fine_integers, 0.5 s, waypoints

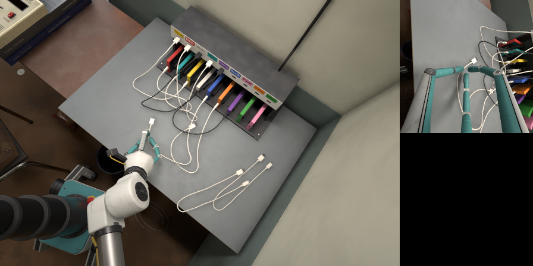R 369 -279 36, 68 22 -70, 57 -76 31, 11, tips 0 -14 199, 9 5 199, -9 5 199. Base. Camera 180 -464 841, 32 3 -95, 33 -94 8
36895,-27944,3584,26420,10716,11920,1063,0,-1382,19909,894,535,19885,-946,543,19900,0,0,0

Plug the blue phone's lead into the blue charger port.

38656,-27191,5265,27721,6591,11972,1364,0,-1432,19930,1122,700,19924,-1166,675,19938,13,-63,2
